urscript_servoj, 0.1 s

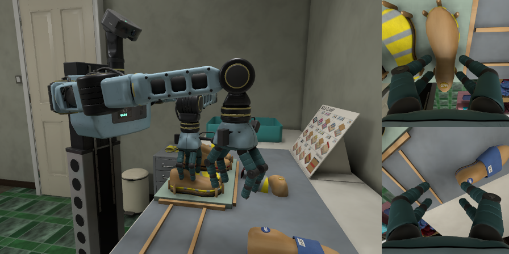R joints 93 25 -84 44 -93 96 -146, 630 -251 163, 1 0 -100, 97 -25 1, 56, tips 19 -36 131, 19 36 131, -19 36 131, -19 -36 131. L joints 91 1 -94 81 -88 86 4, 429 -80 95, -1 0 -100, 24 -97 0, 49, tips 19 32 131, 19 -32 131, -19 -32 131, -19 31 131. Torso joints 645. Base. Camera 774 -707 366, -47 87 -17, 88 48 0
servoj([1.6236, 0.4305, -1.4659, 0.7719, -1.6312, 1.6814, -2.5528]) # right
rq_move(128) # right
set_thumb([0.019, -0.036, 0.131]) # right
set_index([0.019, 0.036, 0.131]) # right
set_middle([-0.019, 0.036, 0.131]) # right
set_ring([-0.019, -0.036, 0.131]) # right
servoj([1.5938, 0.0253, -1.6475, 1.4206, -1.5340, 1.4981, 0.0644]) # left
rq_move(144) # left
set_thumb([0.019, 0.032, 0.131]) # left
set_index([0.019, -0.032, 0.131]) # left
set_middle([-0.019, -0.032, 0.131]) # left
set_ring([-0.019, 0.031, 0.131]) # left
set_torso([0.645])
set_base([0.000, 0.000, 0.0000])

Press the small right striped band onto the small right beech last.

servoj([1.6239, 0.4301, -1.4659, 0.7724, -1.6313, 1.6817, -2.5519]) # right
rq_move(127) # right
set_index([0.019, 0.037, 0.131]) # right
set_middle([-0.019, 0.037, 0.131]) # right
set_ring([-0.019, -0.037, 0.131]) # right
servoj([1.6853, 0.0943, -1.5654, 1.4834, -1.4550, 1.5968, 0.0536]) # left
rq_move(140) # left
set_thumb([0.019, 0.033, 0.131]) # left
set_index([0.019, -0.034, 0.131]) # left
set_middle([-0.019, -0.033, 0.131]) # left
set_ring([-0.019, 0.032, 0.131]) # left
set_base([0.000, 0.000, -0.0005])
